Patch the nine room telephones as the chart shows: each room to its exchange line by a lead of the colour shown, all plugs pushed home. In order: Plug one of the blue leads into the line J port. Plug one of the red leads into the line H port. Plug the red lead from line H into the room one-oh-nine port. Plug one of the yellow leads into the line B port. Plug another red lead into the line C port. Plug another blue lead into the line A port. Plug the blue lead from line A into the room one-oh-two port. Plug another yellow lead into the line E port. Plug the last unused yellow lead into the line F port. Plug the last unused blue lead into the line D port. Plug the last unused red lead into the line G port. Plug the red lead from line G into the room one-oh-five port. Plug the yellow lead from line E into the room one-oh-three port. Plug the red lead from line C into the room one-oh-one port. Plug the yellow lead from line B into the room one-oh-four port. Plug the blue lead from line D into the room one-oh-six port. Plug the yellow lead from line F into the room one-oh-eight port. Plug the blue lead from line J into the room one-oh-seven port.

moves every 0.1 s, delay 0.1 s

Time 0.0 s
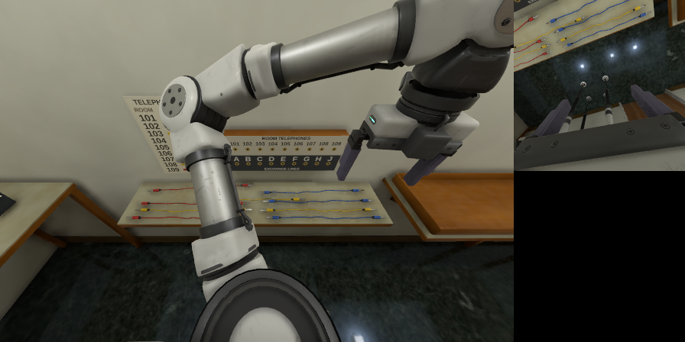C546 R552563307500600500599500488110e471539326

hold
B500497503
B502489510
B503479519
B504472525
B505470527
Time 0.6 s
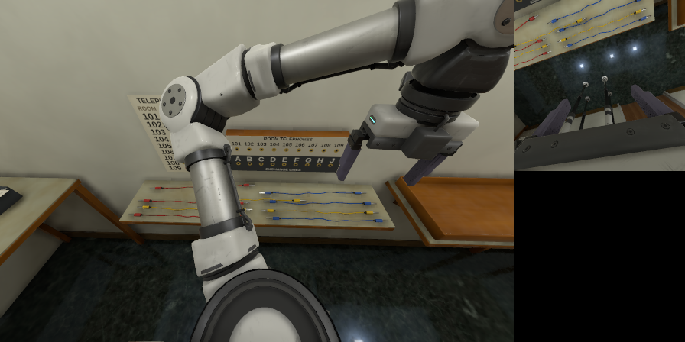C546 R552563307500600500599500488110e470539326

B505473525
B503481518
B501491509
hold
hold
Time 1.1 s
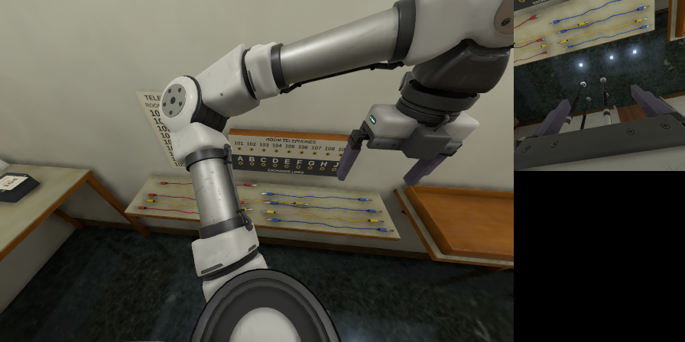C546 R552563307500600500599500488110e470539326

hold
hold
hold
hold
hold
R500501500499499500500
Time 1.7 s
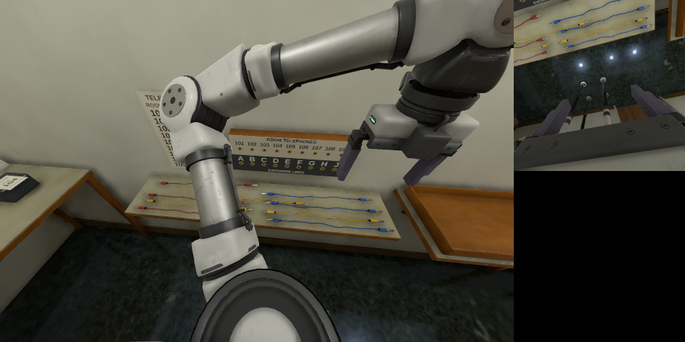C546 R552563307500600500599500488110e471539326

R501503499497496499500
R501507499494492497500e491504499
R502511498491488496500e486505497
R502514497488483495500e482508496
R504515496484478494500e477511495
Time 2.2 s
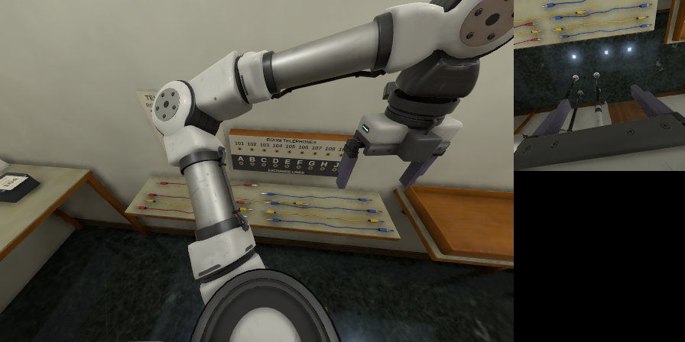C546 R552567306505599490600496503110e467540326

R505515497480473493500e473513493
R507514497477469492500e469515490
R508512499473464492500e465518487
R509508503469459492500e462519483
R510503509465456492500e460521479
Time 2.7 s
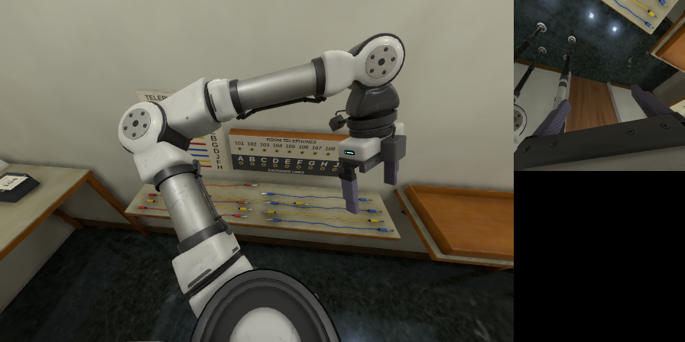C546 R556574305536583458576500565110e448549319

R510499517461453492500e459523475
R507495527457451491500e459525470
R502492538453449491500
R494491549450449490500
R484493559447449487500
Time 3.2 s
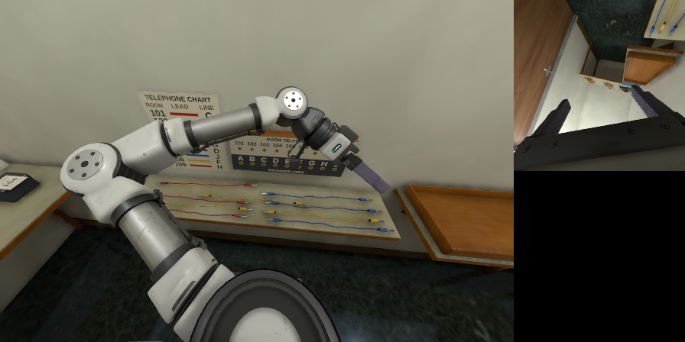C546 R559572318582543461512554583110e432559307

R472497567445450485500
R458504571444451482500
R446513570445453479500e474526448
R435522565447456477500e479529449
R427531557449458475500
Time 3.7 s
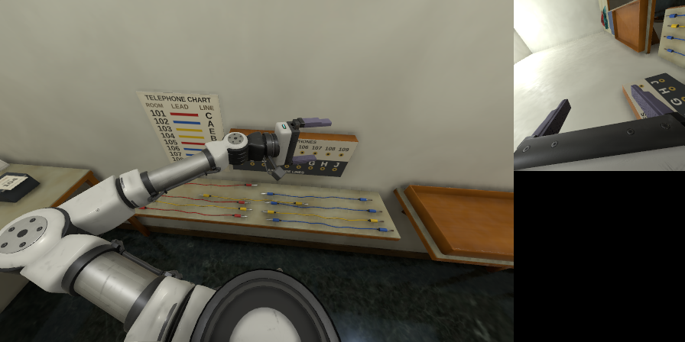C546 R539574354597503526499600493110e415573283

R423539546452460473500
R422545533457462473500
R425549521461465474500
R432549511466468475500e498516460
R440547502471471477500e501513466
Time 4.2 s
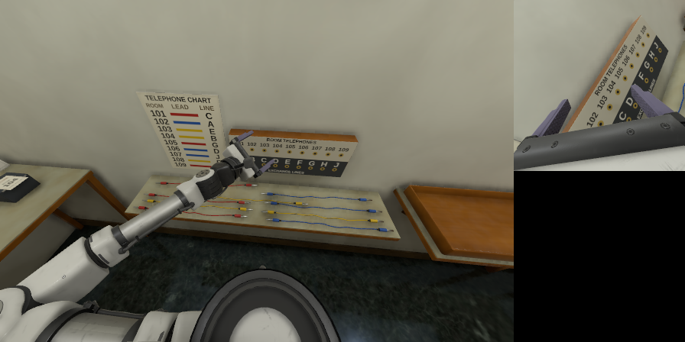C546 R500597373559509580565554446110e409586257

R449543495475474479500
R459538492480479482500
R469531491484483487500
R478523492488488490500e502503487
R487515494493492494500e501500492
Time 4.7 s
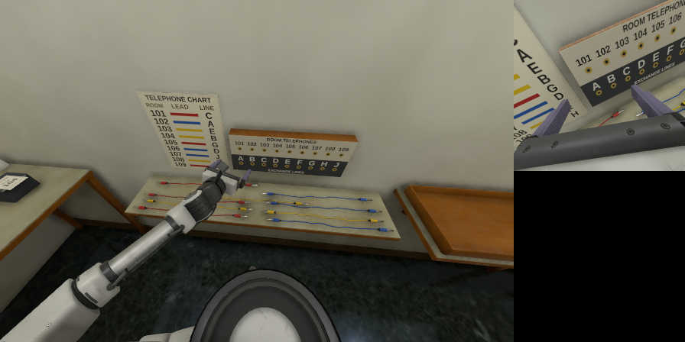C546 R476618370529530591594506468110e410593240

R494507497497496498500e500499496
Re500499500
hold
hold
R498501501499499499460
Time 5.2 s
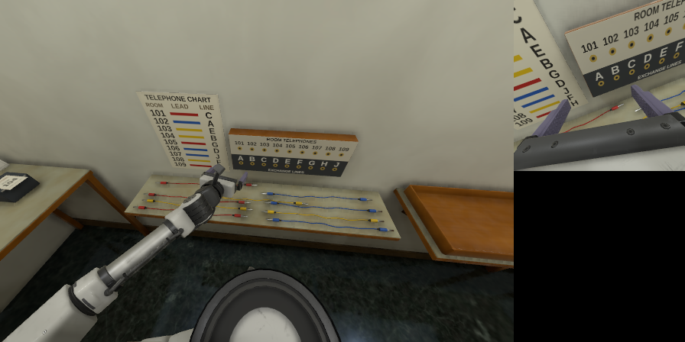C546 R474619369527531591596504471110e410593239

R485505504497493498460
R472510508495487496460
R465512510493484495500
R464512510493483495500
R464512509493483496460
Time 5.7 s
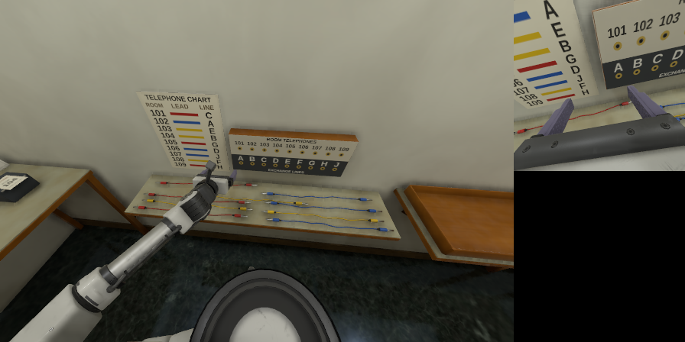C546 R463623372511538592599496489090e411596240

R465513509492484496471e499502510
R465513509492484495500e499500513
R465513509493483495500e499501514
R465513510493483496500
R465512510493483496500
